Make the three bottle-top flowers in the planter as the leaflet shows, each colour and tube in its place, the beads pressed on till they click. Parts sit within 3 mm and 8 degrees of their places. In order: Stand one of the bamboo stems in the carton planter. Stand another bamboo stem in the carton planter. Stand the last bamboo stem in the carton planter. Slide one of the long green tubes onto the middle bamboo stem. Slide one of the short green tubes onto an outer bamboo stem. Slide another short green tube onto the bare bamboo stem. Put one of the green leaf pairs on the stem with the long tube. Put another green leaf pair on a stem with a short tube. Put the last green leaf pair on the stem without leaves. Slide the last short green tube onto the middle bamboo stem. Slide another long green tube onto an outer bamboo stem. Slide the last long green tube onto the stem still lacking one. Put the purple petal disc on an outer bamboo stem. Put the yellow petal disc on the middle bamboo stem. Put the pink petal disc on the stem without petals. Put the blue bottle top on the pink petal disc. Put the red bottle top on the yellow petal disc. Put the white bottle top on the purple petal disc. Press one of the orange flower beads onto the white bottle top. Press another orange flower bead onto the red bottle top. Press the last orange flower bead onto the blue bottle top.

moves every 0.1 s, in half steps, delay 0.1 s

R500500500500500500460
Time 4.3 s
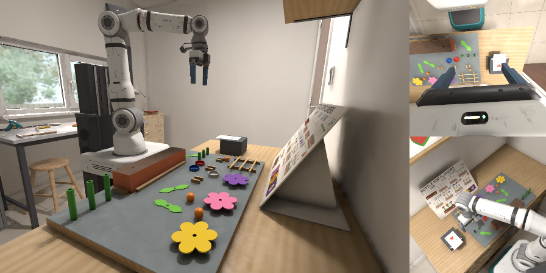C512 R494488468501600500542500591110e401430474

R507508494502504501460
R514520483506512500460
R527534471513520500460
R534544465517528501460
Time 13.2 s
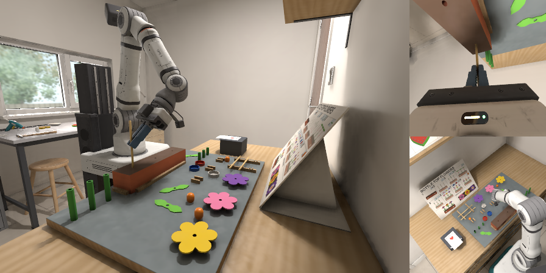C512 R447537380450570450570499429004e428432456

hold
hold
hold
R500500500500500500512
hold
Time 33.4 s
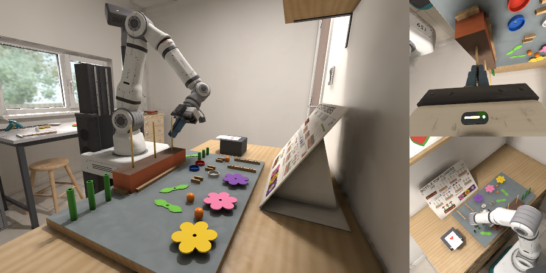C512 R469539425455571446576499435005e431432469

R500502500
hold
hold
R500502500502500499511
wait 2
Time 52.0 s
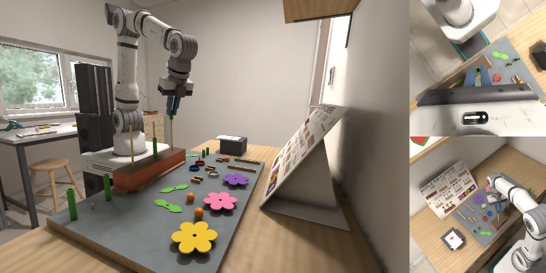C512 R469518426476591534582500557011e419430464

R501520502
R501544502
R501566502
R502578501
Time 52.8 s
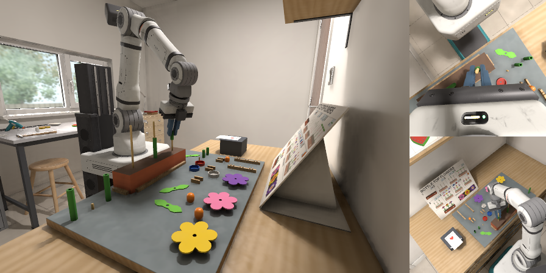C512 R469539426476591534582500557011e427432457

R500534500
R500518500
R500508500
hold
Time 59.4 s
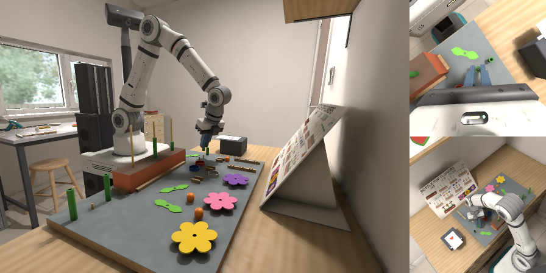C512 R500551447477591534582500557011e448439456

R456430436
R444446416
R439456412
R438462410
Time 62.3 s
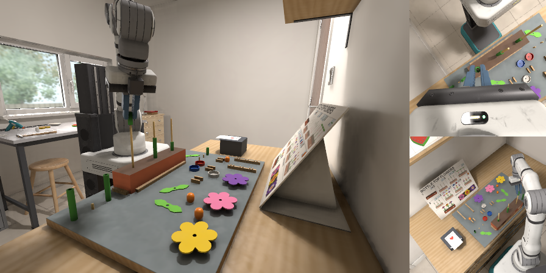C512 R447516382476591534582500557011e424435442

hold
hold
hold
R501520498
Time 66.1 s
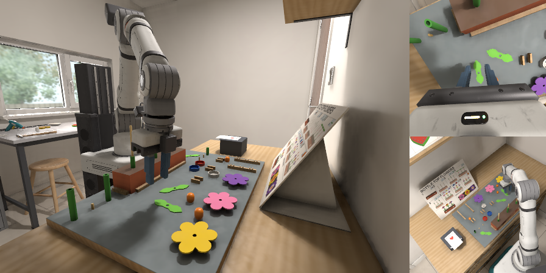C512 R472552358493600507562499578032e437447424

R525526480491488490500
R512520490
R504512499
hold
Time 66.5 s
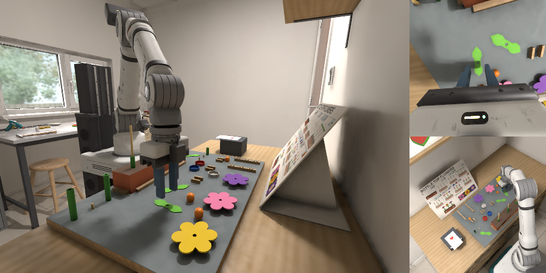C512 R478558353500600500555500584032e439449421

hold
hold
R500516500
R500532500
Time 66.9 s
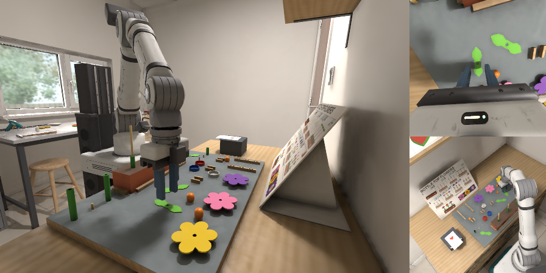C512 R478558353500600499555500584032e439449421

R500538500
R500528500
R498518501
R500512500
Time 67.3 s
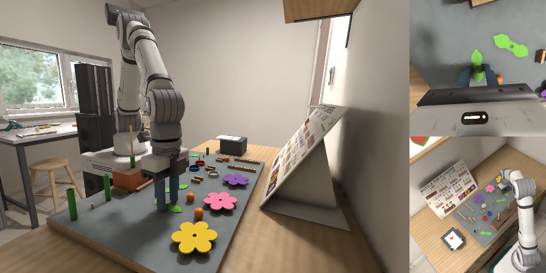C512 R478565353500600500555500584032e441451418

hold
hold
R500502500
R500502500500500500482
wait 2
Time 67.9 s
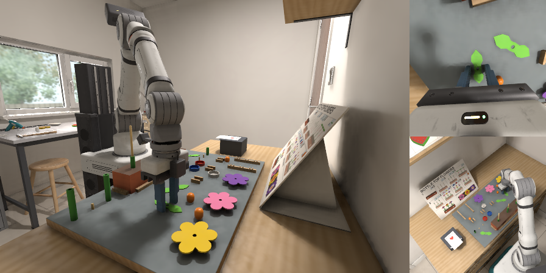C512 R478566353500600500555500584032e441452418

hold
hold
R500502500500500500495
hold
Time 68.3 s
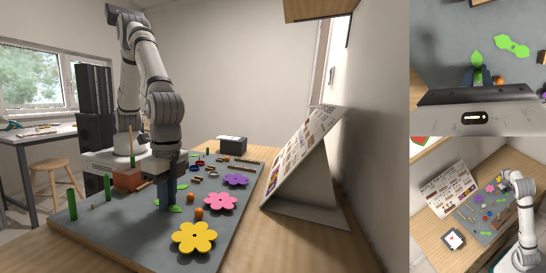C512 R478566353500600500555500584017e441452418

hold
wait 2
R500480500500496500500
R500456500500492500500
R500434500500480500500
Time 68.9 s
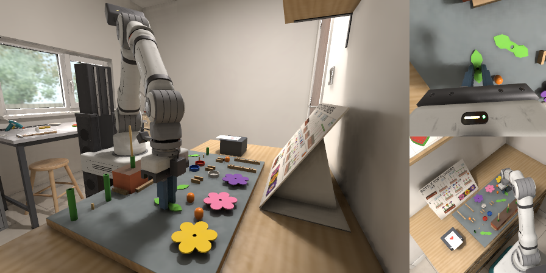C512 R478564353500600499553500585017e441452418

R500428500500470500500
R500426500500464500500
R501426502500462500500
R499428502500462500500
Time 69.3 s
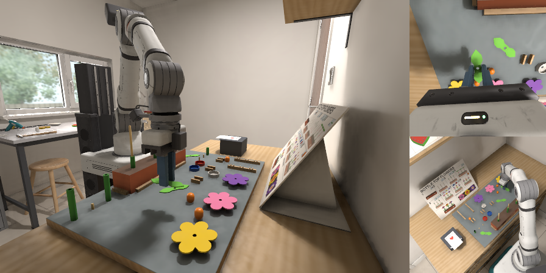C512 R478549353500600499534501594017e438447424

R499432504500462500500
R498436509500464500500
R498440515500464500500
R495446520501462502500
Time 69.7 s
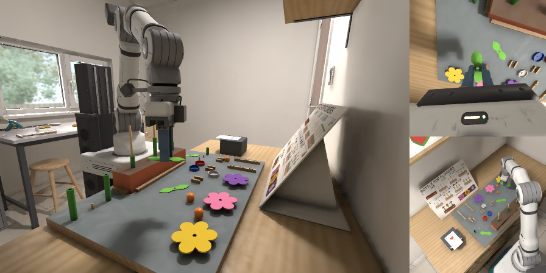C512 R478535355500600499508501600017e435443429

R494450523501462502500
R493454527500462500500
R493458531500462500500
R492464536502462499500
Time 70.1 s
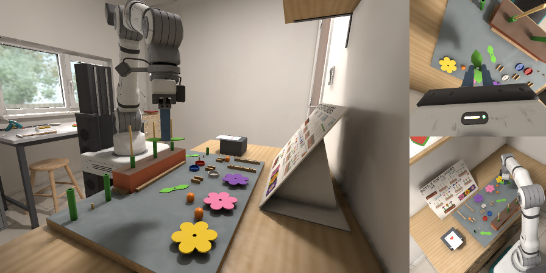C512 R476525360500600499480501598017e432439436

R493470540502464499500
R492474544500464500500
R490478551500462500500
R489482553500462500500
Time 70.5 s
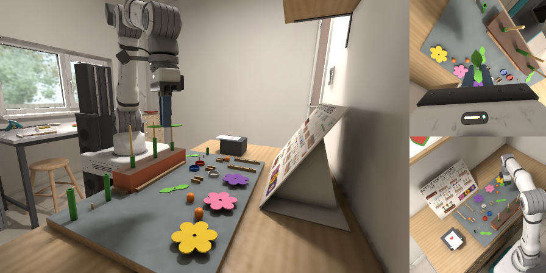C512 R475519368500600499455501589017e428435444

R488486558500462500500
R487492562500462500500
R486496567500462500500
R487500569501464502500
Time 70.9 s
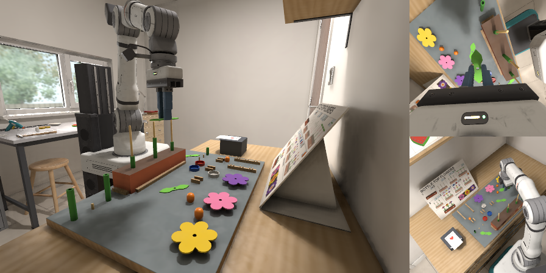C512 R472516381501600499432501573017e423432454

R485500571501464502500
R485502571502464499500
R484504565502466499500
R482506553502474499500
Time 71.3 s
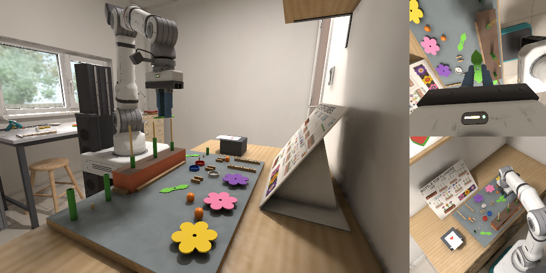C512 R469517395501600499415501553017e416430465

R482506539500482500500
R485504519500490500500
R488504508
hold
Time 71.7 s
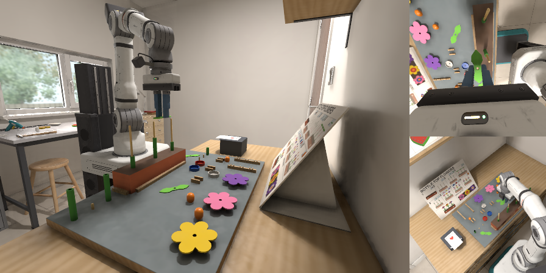C512 R466518402501600499410501543017e411429471

hold
hold
hold
R484502503
R470506505
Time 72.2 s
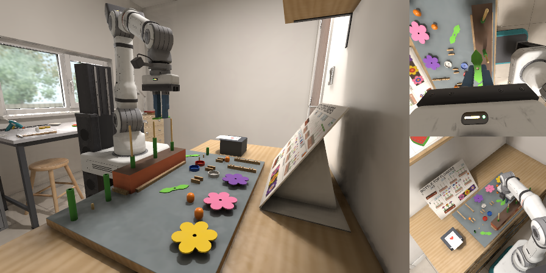C512 R465518402500600499410501543017e411429472

R466506506
R473508506
R484508503
R492510500
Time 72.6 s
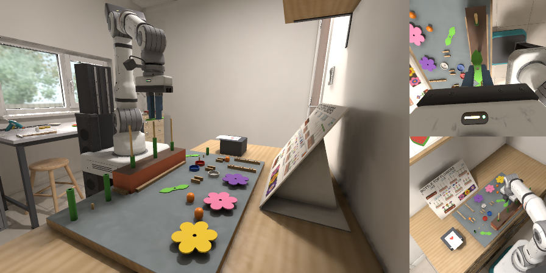C512 R459520403501600499410501543017e409429475

R498512501
R500512500
hold
hold
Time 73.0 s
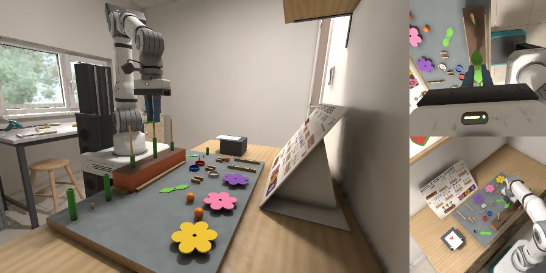C512 R458522403500600499410501543017e409429475

R500500500
hold
R500502500
R500516500
R502530499
R502542499
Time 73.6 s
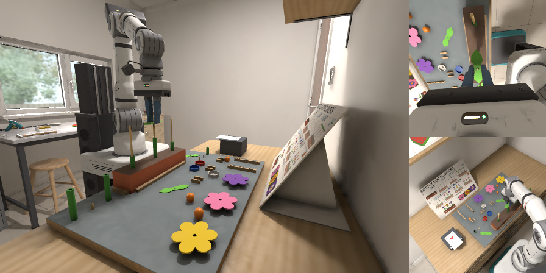C512 R458523403500600499410501543017e409429474

R502544499
R501540502
R501530502
R498520501
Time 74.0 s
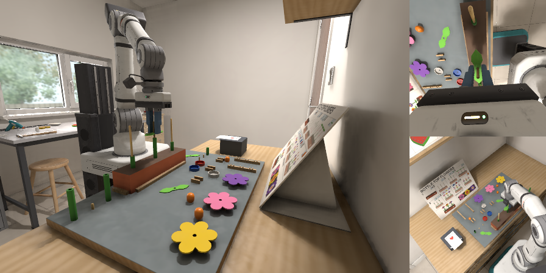C512 R459532403500600499410501543017e412429470

R500512500
hold
hold
hold
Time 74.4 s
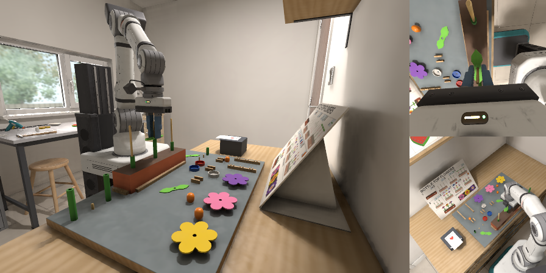C512 R459535403500600499410501543017e413429469

hold
R500500500500500500513
hold
hold
hold
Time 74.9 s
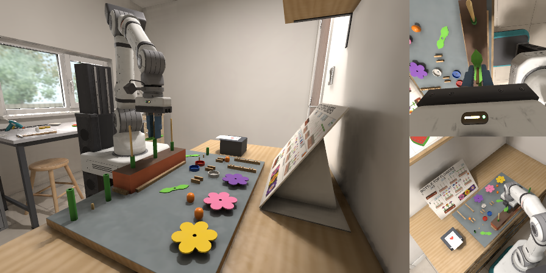C512 R458535403500600499410501543020e413429469

hold
hold
R500496500
R500476500
R500452500
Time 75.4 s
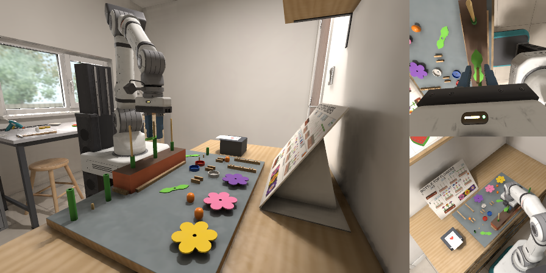C512 R459535403500600499410501543030e413429469

R500426500
R501414498500502500500
R510428491500510500500
R523454479500520500500
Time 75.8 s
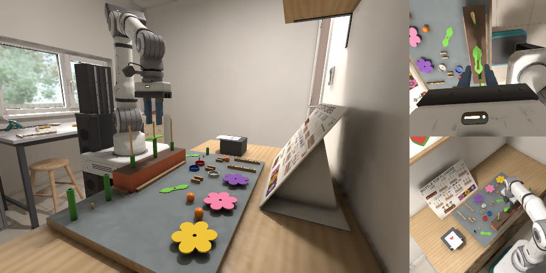C512 R459521403500600499410501543030e409429475

R544494458501528502500
R560526441501532502510
R566548435501530502500
R565554437498528501500
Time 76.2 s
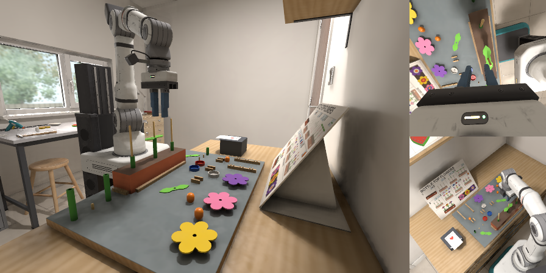C512 R467518396500600499419500559030e415430467

R560564443498530501500
R555574446498532501500
R545584455498532501500
R534590465498530499500
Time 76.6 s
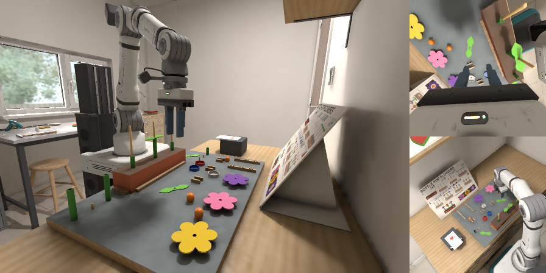C512 R479531383498600499434499575040e428434450

R523594479498528499500
R513590488498526501500
R505574496498518501500
R499554498498510499500
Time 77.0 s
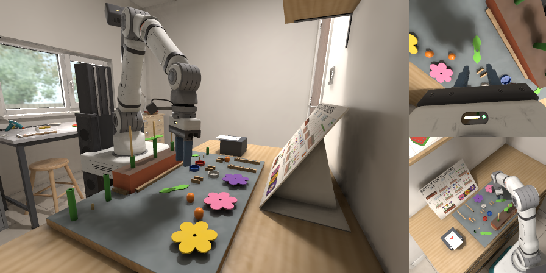C512 R485550378498600499451500587040e438440439

R498532499
R500518500
R500506500500500500500
hold
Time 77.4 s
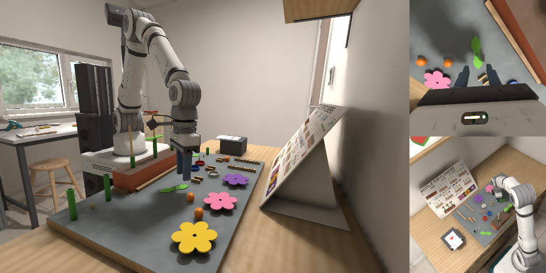C512 R485558378498600498455501589040e440442435

hold
hold
R502516499
R500530500
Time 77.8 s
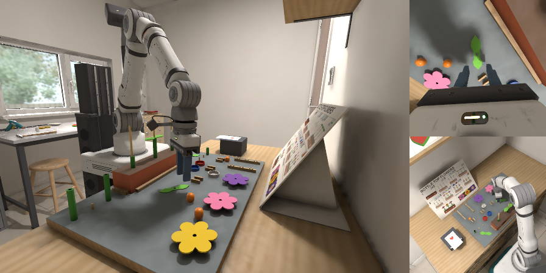C512 R485558378498600498455501589040e440442435

R500536500
R500530500
R500520500
R500512500
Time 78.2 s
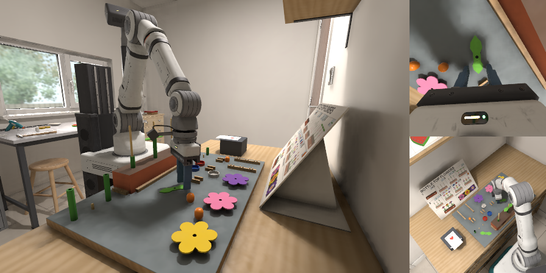C512 R485565378498600498455501589040e443444432

hold
hold
R498502501500500500482
hold
hold
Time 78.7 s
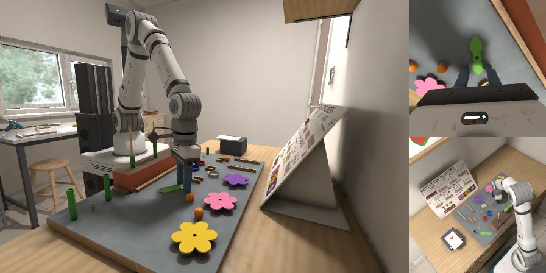C512 R485566378498600498455501589040e443445432

hold
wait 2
R502502499500500500496
hold
hold
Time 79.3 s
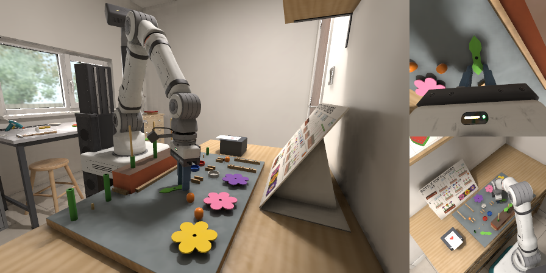C512 R485566378498600498455501589025e443445432

R500502500
hold
R498498501
R494476502500496500500
R487450504500490500500
R470424511500478500500
R456410515500468500500
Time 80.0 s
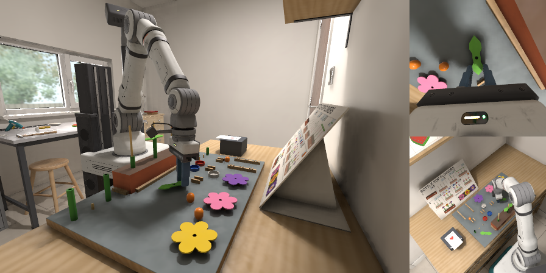C512 R484561378498600498452501588025e441442434

R449404517500462500500
R445406518500460500500
R447408518501460502500
R447406518501462502500
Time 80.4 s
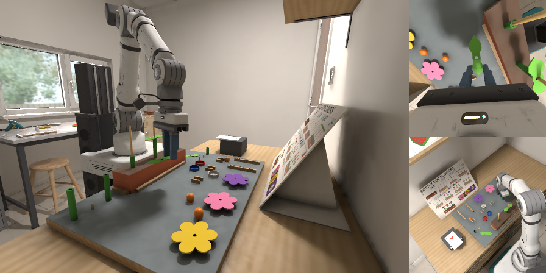C512 R474542382499600497431501573025e429435447

R448410515501464502500
R450416515500466500500
R456434513500470500500
R462456511501478502500
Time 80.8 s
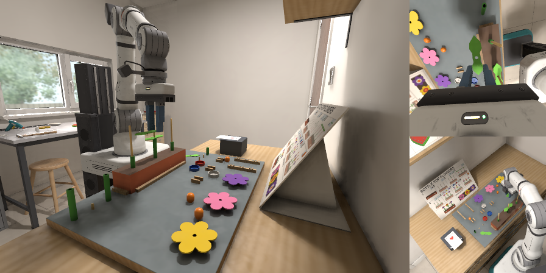C512 R463524385499600497415501552025e418430460

R474480505
R484496501
R493502498500500500500
R498502499
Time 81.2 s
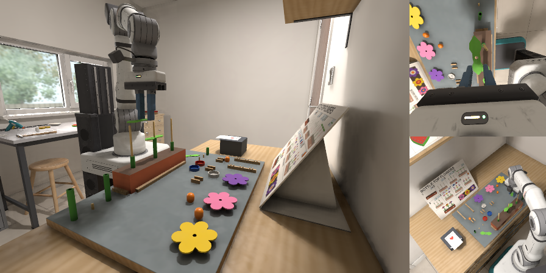C512 R457518386499600497410500543025e415430465

hold
hold
R485502500
R473506502500502500500
R469508501
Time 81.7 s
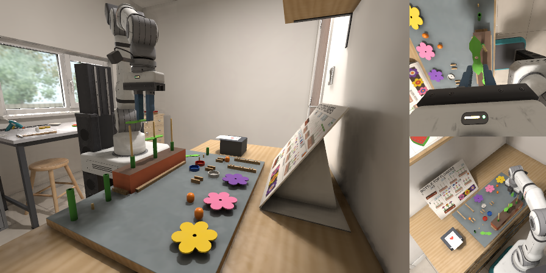C512 R456519386499600497410500543025e414430465

R475508501500502500500
R485510500
R494512500
R500512500
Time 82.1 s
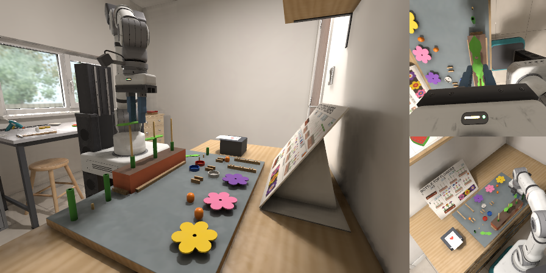C512 R450520386499600497410501545025e413429466

R500510500
R500506500
hold
hold
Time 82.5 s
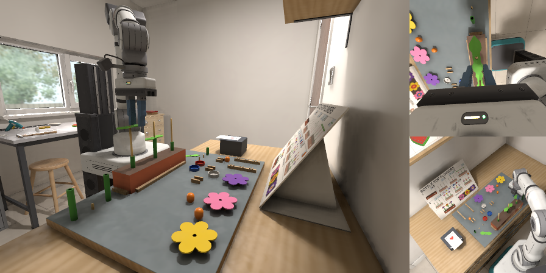C512 R450522386499600497410501544025e413430466

hold
R501520502
R502542501
R502564501
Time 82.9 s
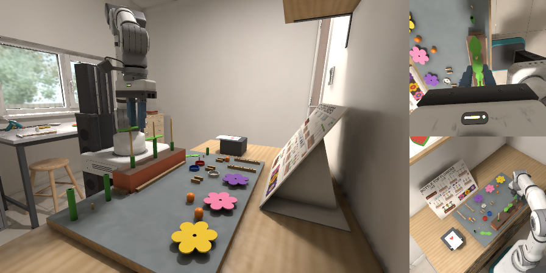C512 R450525387499600497410501544025e414430465

R501574502
R501572502
R500560500
R500540500
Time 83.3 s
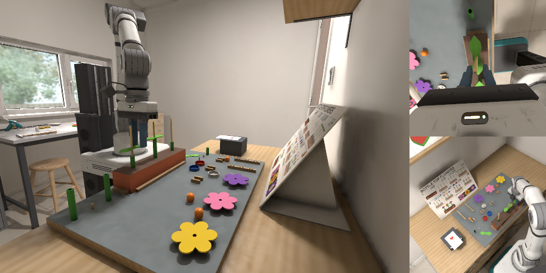C512 R451540387499600497410500544025e417430459

R498522501
R500508500
hold
hold
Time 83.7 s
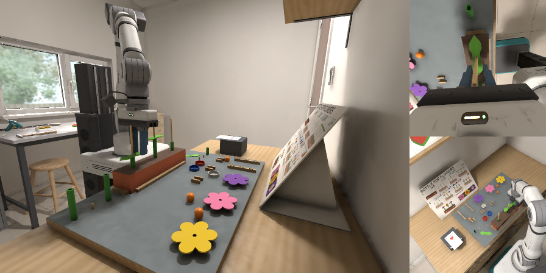C512 R451544387499600497410501544025e418431456

hold
hold
R500502500500500500513
hold
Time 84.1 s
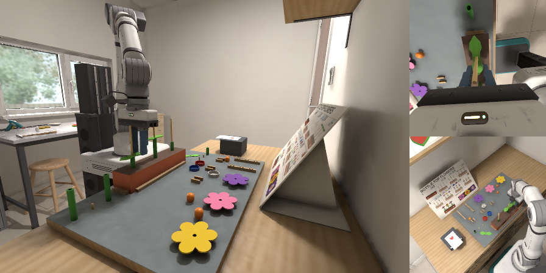C512 R451544387499600497410501544025e418431456

hold
hold
R500496500
R500476500
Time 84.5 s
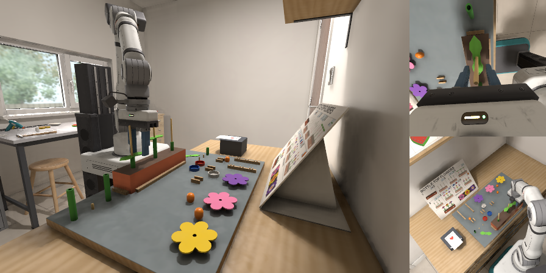C512 R451544387499600497410501544038e418431456

R500448500
R500418500
R503400503
R516404525500506500500
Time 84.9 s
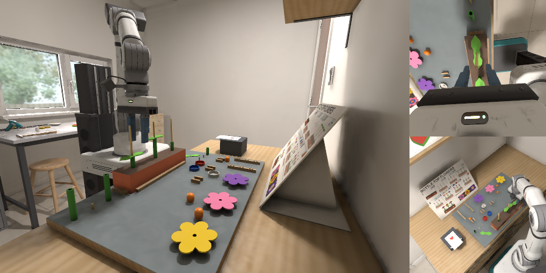C512 R451532387499600497410501544038e416430461

R532418553502512499503
R547444576502518499500
R555466588500520500500
R559480595500522500500
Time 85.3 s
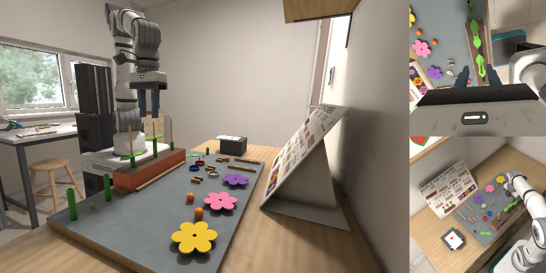C512 R458517398499600497415501553041e410429472

R560484597502522499500
R560488597502524499500
R562494596502524499500
R562502598502526499500
